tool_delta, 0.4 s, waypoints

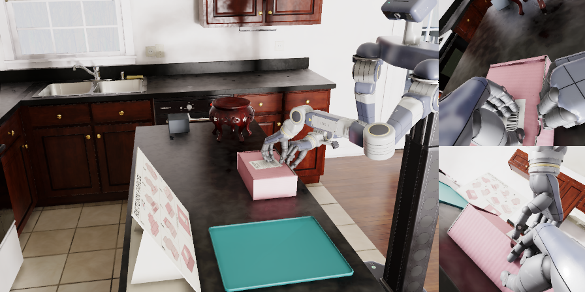R 271 696 1507, -51 76 -39, -61 -65 -46, 7, tips 15 31 124, 15 62 125, 7 44 74, -10 40 66, -21 40 59. L 215 655 1485, 1 100 -1, 75 -1 -66, 26, tips 15 -26 124, 22 -68 125, 4 -68 125, -12 -68 122, -27 -70 109. Base. Camera 750, -1 37 93, 100 2 0

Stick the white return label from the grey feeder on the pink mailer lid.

R499500500500500500501t500500500i499502500m500500499r500500499l500500500 L502503507498501500501t500500500i499501500m500499501l500499500 B500500500
